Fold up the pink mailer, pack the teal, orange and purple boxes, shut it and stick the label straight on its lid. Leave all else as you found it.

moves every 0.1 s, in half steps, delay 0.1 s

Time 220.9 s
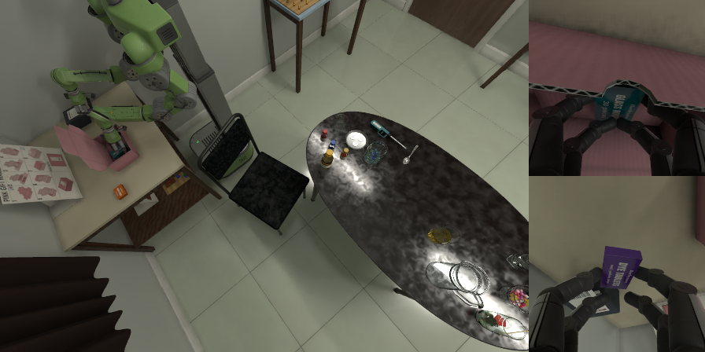C569 R201741456465593492523500403036t518475646i518528647m482517645r482483645e284713498 L247765401472591470574500432050t518534646i518467647m482493642r482506642e340719429

Lt500501500i500499500m500499500r500501500
Lt500501500i500499500m500499500r500501500
Lt500501500i500498500m500498500r500502500
Lt500502500i500498500m500497500r500503500
Lt500506500i500495500m500491501r500509501
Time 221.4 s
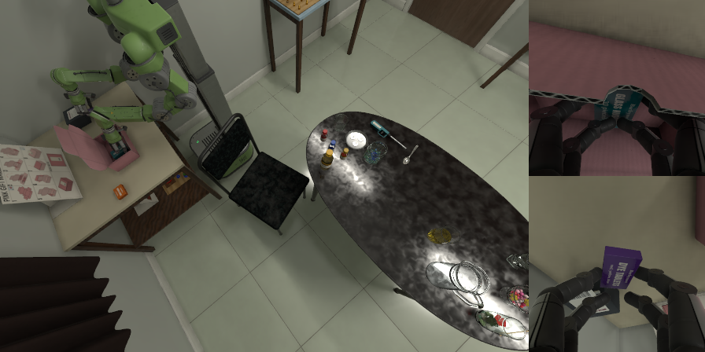C569 R201741456465593492523500403036t518475646i518528647m482517645r482483645e284713498 L247766401473591470574500433055t518536647i518465647m482492643r482508643e340719429

Lt500511500i500490500m500477503r500522503
Lt500509500m500472504r500529504
Lt500504500i500495500m500474503r500526503
Lt500499500i500500499m500479501r500522501
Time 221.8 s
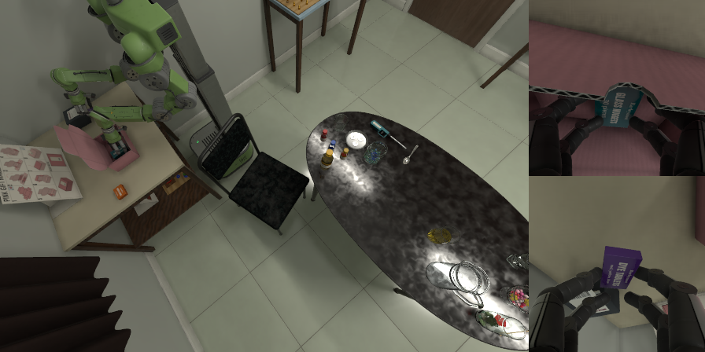C569 R201741456465593492523500403036t518475646i518528647m482517645r482483645e284713498 L247765401473591470574500433074t519546647i518456647m482471646r482530646e340719429

Lt500497500i500503499m500483500r500508500
Lt500496500m500495500r500502500
Lm500502500
hold
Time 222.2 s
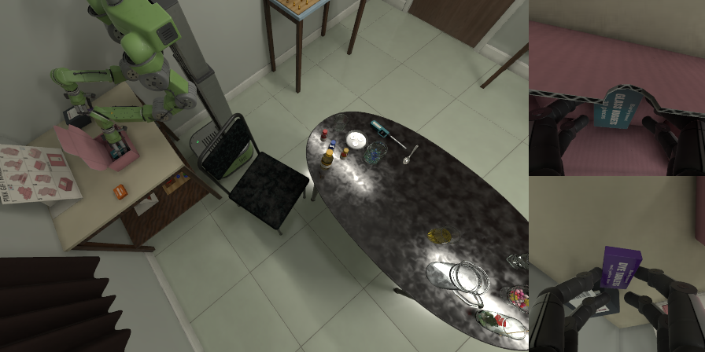C569 R201741456465593492523500403036t518475646i518528647m482517645r482483645e284713498 L247766401473591470574500433069t519543647i518458646m482454646r482543646e340719429

Lr500499500
Ri501491498
L502492499
Re499498498 L502458499e491504499
R505498496500502500500 L503420501
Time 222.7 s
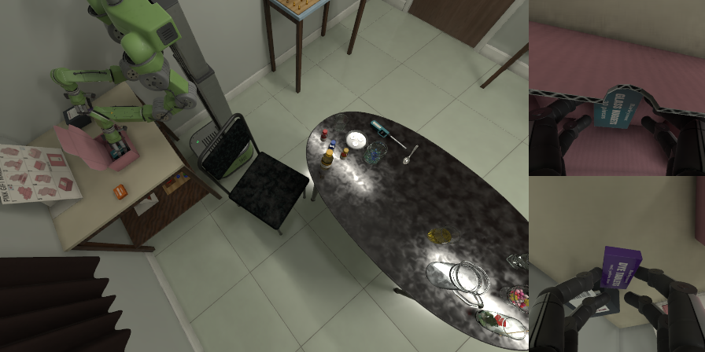C569 R201741456465593492523500403036t518475646i518528647m482517645r482483645e284713498 L247765401473591470574500433068t519542647i518458646m482458646r482542647e340719429

R528498478500518500500e506504492 L501396502
R552494455500534500500e511508482 L507394496t500503500i500497500m500497500r500503500
R565496442500542500500t500507498i501490498m500499499r500501499e512506473 L532430468503502497500t500508500i500491500m500492500r500509500
R566496440500542500500t500508498i501488497m500497499r500503499e509496472 L559472436506504494500t500512500i500488500m500488500r500512500e521498480
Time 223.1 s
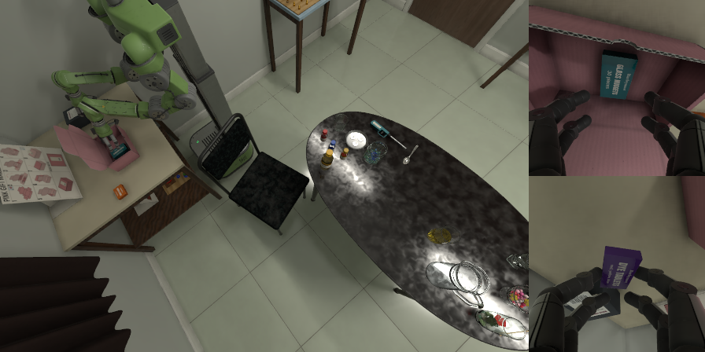C569 R206740452464593496511500401036t518475646i518528647m482517645r482483645e285714496 L247747401472591470574500433068t519542647i518458646m482458646r482542647e337714428

R566498438500544500500t500509497i501487496m500496498r500504498e506486468 L575494420506506492500e528516478
R563496437500544500500t500511497i501485496m500495498r500505498e502482461 L576496418506506492500e529512480
R556500435500544500500t500512496i501483495m500495498r500505498e497482453 L575496420506506492500i500498500m500498500e525504481
R551504432497544499500t500513496i501482495m500495498r500505498e492476446 L573496421506504492500e521502480
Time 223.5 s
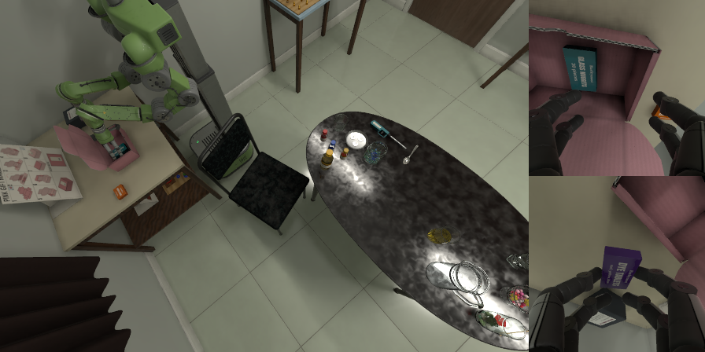C569 R219740439464593508480500402036t518476646i518527646m482513643r482486643e287712489 L261743386476594475572500430091t519554647i518447646m482447646r482553647e343715425

R546508430497544499500i501482495r500504499 L573498421506504492500e513506477
R544510429497544499500i501482495e495478466 L572498419506504492500e508502472
R542528431499540498500i501482495m500499500r500501500 L559496413508506491500
R537548439500536500500i501482495 L543496408508506491500
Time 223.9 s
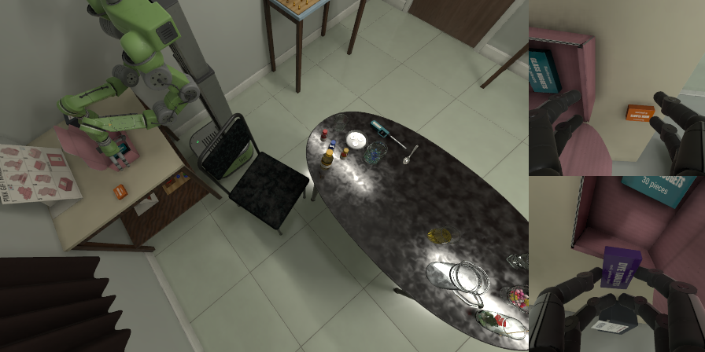C569 R229742425468593518451500413035t518476646i518527646m482509642r482491642e285706478 L276743369480596480569500427092t519554647i518446646m482446647r482554647e346716420

R523568463500524500500i501482495 L509496402506506492500
R508580487i501482495 L478502404506506492500
R500574500i501482495 L448508414506504492500
R499562504i501482495 L432516430504504492500
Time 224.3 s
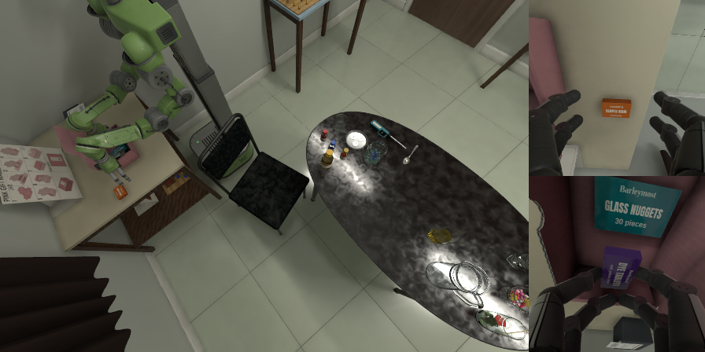C569 R235755416472593524436501423035t518476646i518527646m482509642r482491642e285707470 L279743349485598487565500424092t519554647i518446646m482446647r482554647e339711407

R499546504t500511497i501485496m500502501r500497501 L432522453503504495500
R501530504t500507498i501490498m500504501 L443524475501504497500
R503514503498500501500t500502499i500497499m500501500r500499500 L466514492
Rt500499500i500501500r500501500 L485504501498500501500
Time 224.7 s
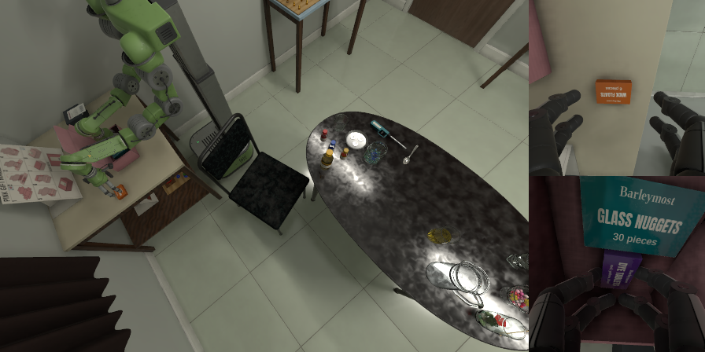C569 R234765416472593524436501423035t518476646i518527646m482510642r482490642e285712471 L266748337489599492563500422092t519554647i518446646m482446647r482554647e327705395

Rt500499500i500501500r500501500
Rt500498500i500501500m500501500r500499500
R499500503t500498500i500502500m500502500r500498500
Rt500495500i500505500m500509501r500491501
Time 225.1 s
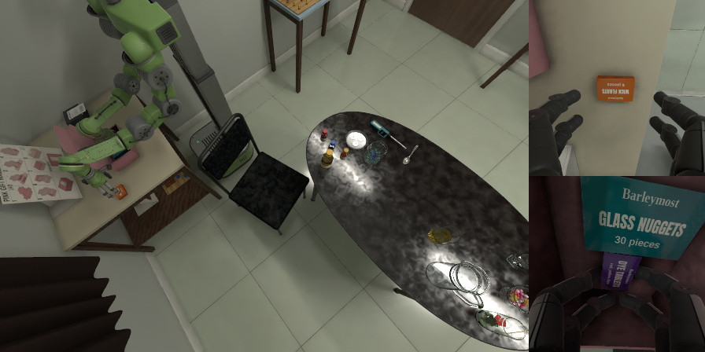C569 R235766416472593523436500423040t518474647i518530647m482510642r482490642e285712471 L265748337489599491563500422092t519554647i518446646m482446647r482554647e325705394

Rt500492500i500508500m500518503r500482503
Rt500495500i500505500m500518504r500481504
Ri500501500m500514503r500485503
Ri500498500m500508502
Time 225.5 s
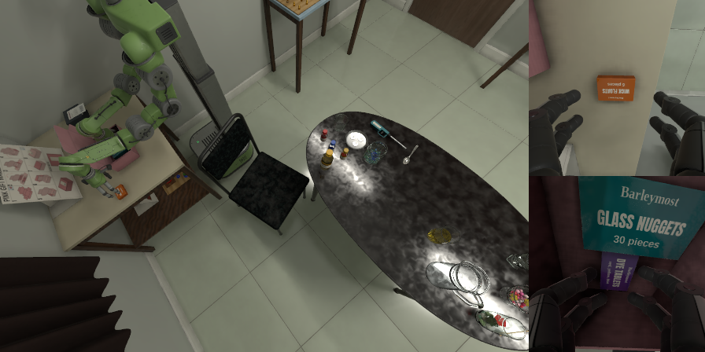C569 R234766416472593523436500423053t518467647i518536647m482525645r482475645e285712471 L264748337489599491563500422092t519554647i518446646m482446647r482554647e325705395

Rr500496501
Rm500503500
hold
Rm500501500r500499500
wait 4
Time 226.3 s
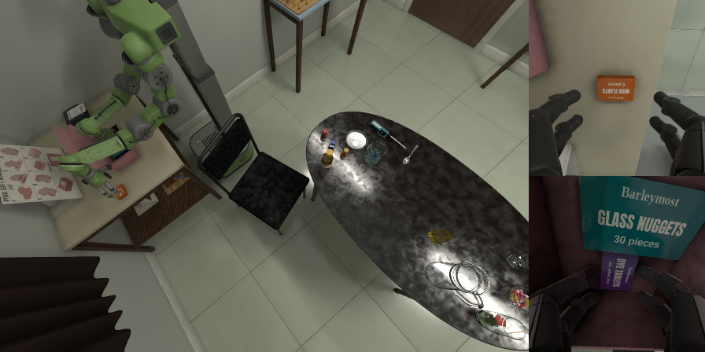C569 R234766416472593523436500423051t518467647i518534647m482534647r482466647e285712471 L264748337489599491563500422092t519554647i518446646m482446647r482554647e325705395

hold
hold
hold
L499498504
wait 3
R500458500 L498534501
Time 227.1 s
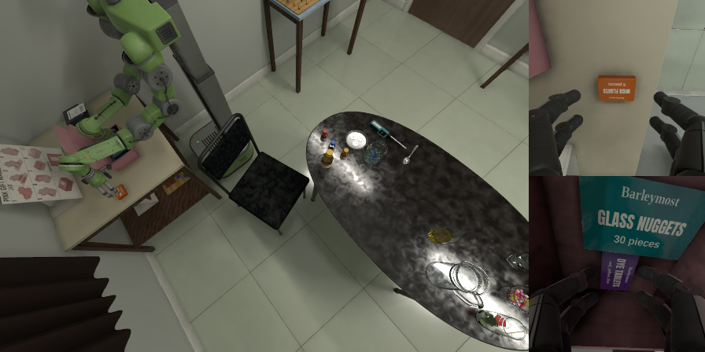C569 R234766416472593523436500423051t518467647i518534647m482534647r482466647e285712471 L264748337489599491563500422092t519554647i518446646m482446647r482554647e325705395

R499416498 L495570497500498500500
R499392498 L494580496
R501396502t500503500i500497500m500497500r500503500 L494564496
R493430511501486497500t500505500i500495500m500495500r500505500 L495548497
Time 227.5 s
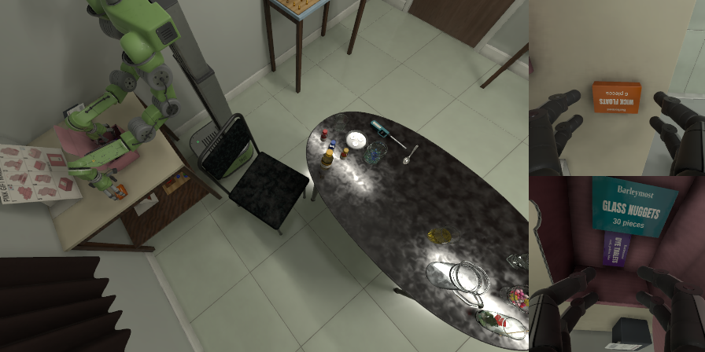C569 R234750416472593523436500423051t518467647i518534647m482534647r482466647e285706471 L263761336489599492563500423092t519554647i518446646m482446647r482554647e325709395

R486468522501470496500t500505500i500495500r500505500 L496534501t500496500i500503500m500503500r500497500
R482490529502462493500t500502500 L498518501t500490500i500509500m500509500r500491500
R481492532500460494500t500506499i500492498m500492498r500508498 Lt500487500i500513500m500512500r500488500
R480492530500460494500t500502500i500498500m500498500r500503500 Lt500491500i500513500m500512500r500488500
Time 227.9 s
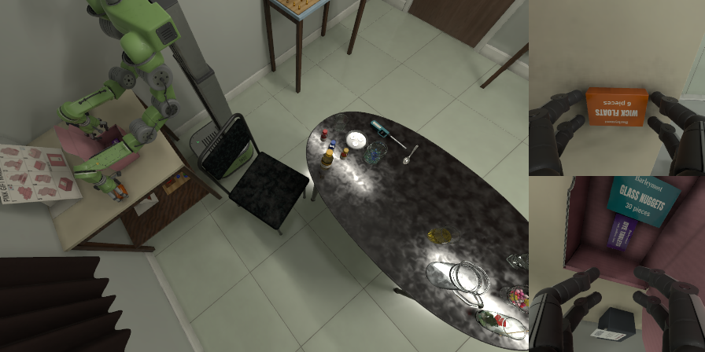C569 R231743419471594517454502411041t518472647i518529647m482529647r482471647e285704474 L262768336489599492563500423080t519548647i518451646m482451646r482549647e325712394

R480492528500462494500t500500501r500500501 Lt500495500i500512500m500512500r500488500
R482492527503462495500t500498501r500497501 Lt500505500i500504500m500503500r500497500
R482492527503460495500 Lt500501500i500509500m500508500r500491500
R482494527503460495500i500501500m500501500 Lt500495500i500514499m500513499r500485499
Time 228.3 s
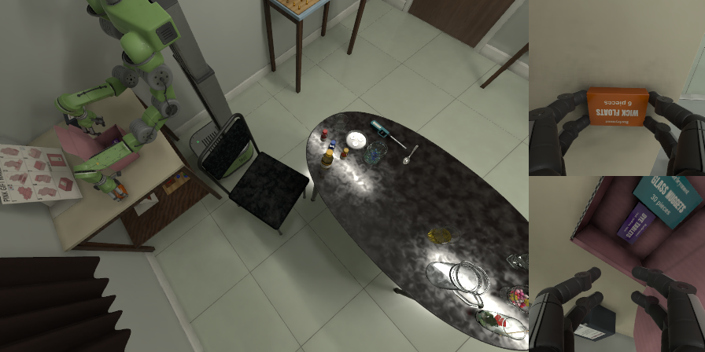C569 R227741425471595509481504402038t518473647i518527647m482527646r482473647e284708480 L262768336489599491563500423073t519546647i518457647m482457647r482544647e325712394

R482492527500462494500t500500499 L501490504i500515498m500515498r500483498
R482492529500462494500 L504452507
R480492530500460494500 L511412509498496501500
R482492529501460496500 L522400514496484501500
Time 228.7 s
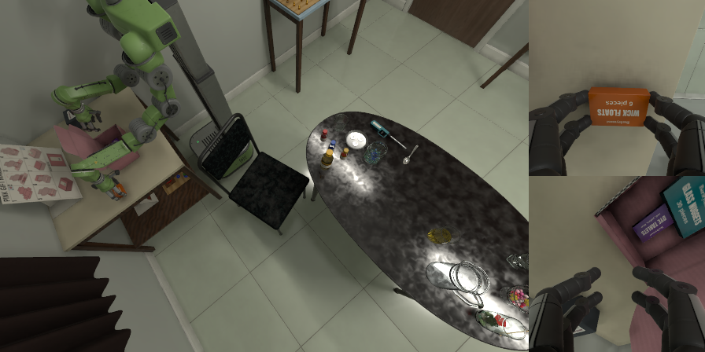C569 R224740429474596502506504400039t518473646i518528647m482528646r482472647e284710484 L262764336489599491563500423069t519545647i518460646m482459646r482544647e325711395

R482492527503462495500 L532412519493470504500m500512499
R482492527503462495500 L537440521491462505500
R482492527500460494500 L539466523491456503500
R482492527500460494500 L540482527490454501500
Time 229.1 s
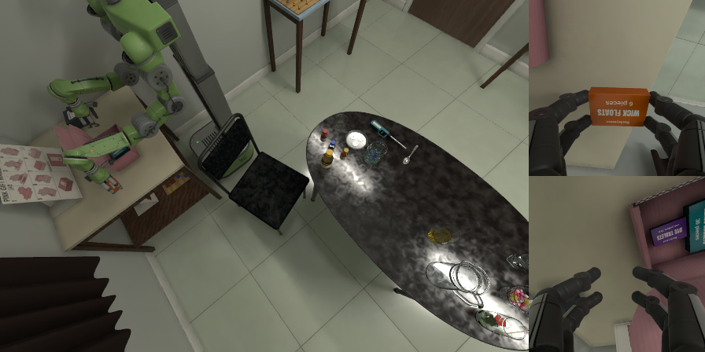C569 R219739435478598496538504407039t518473646i518528647m482528646r482472647e282711487 L269746339489598483579498438069t519545647i518460646m482459646r482544647e329708399

R479492526500460494500 L539486533490454501500
R479492526501462496500 L539490546492456496500
R482492527501462496500 L541494558495456491500
R482492527500460494500 L535496573498454488500
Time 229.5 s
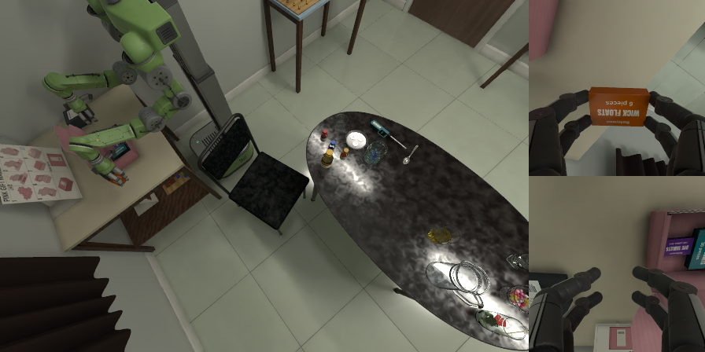C569 R215737440485598490562502422039t518473646i518528647m482528646r482472647e279711489 L277743347496596474594495467069t519545647i518460646m482459646r482544647e335709408

R482490527502460493500 L525498580502454487500
R482492527503462495500 L503498579505454490500e490488520
R481492525501462496500e488498502 L483496575505454496500e477488512
R480492523500460494500 L461494568505454503500
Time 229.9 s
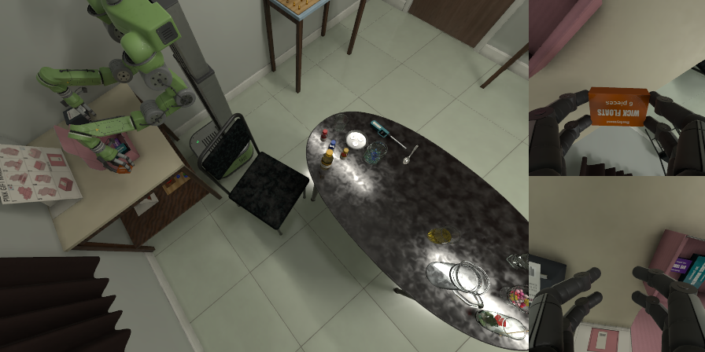C569 R211736446492599488582499443039t518473646i518528647m482528646r482472647e275708491 L281743363511596475599488500069t519545647i518460646m482459646r482544647e337707415

R481492525500460494500 L448492564504454507500e465470503
R482492527501462496500 L441494562506456511500
R482492527501462496500 L438492561506456513500
R481492525502462493500 L437490559504454513500
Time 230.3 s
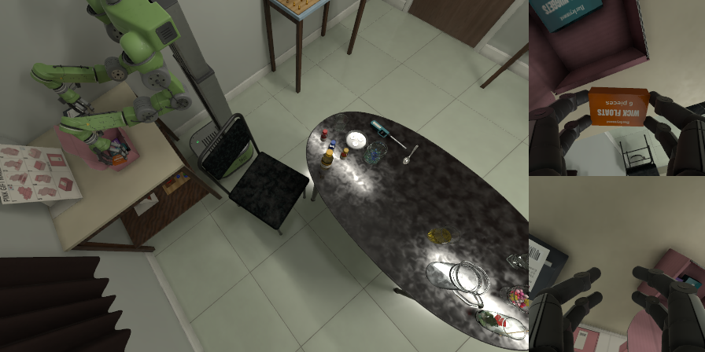C569 R207734451500599487595496468039t518473646i518528647m482528646r482472647e270705492 L270742376513598482595493531069t519545647i518460646m482459646r482544647e331702417

R483492525502462493500 L441492556504456513500
R486492522501466496500 L448494547504462511500
R489492516499474498500 L460494537503470509500
R495494510500486500500 L480496522502484506500
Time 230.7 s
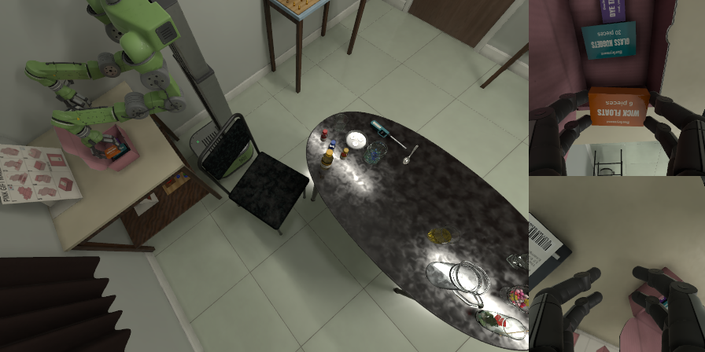C569 R203733456508599488599491494039t518473646i518528647m482528646r482472647e265698492 L257741387510599488582499558069t519545647i518460646m482459646r482544647e324695418

hold
hold
L504496499501500502500
hold
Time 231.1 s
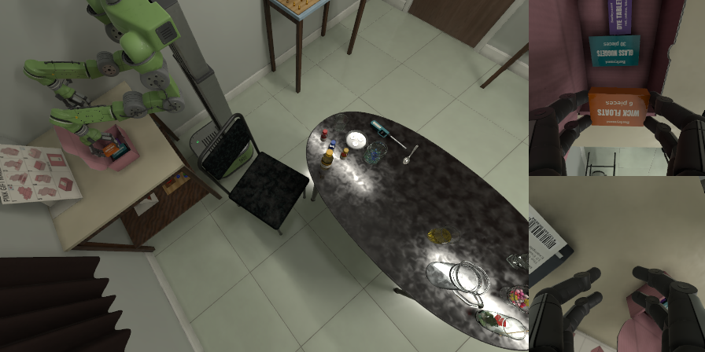C569 R203733457508599489600491497039t518473646i518528647m482528646r482472647e264697493 L256740389509599489579500561069t519545647i518460646m482459646r482544647e322694419

hold
R502498499 L502500499i500512499
R504498499 L503500497
hold
hold
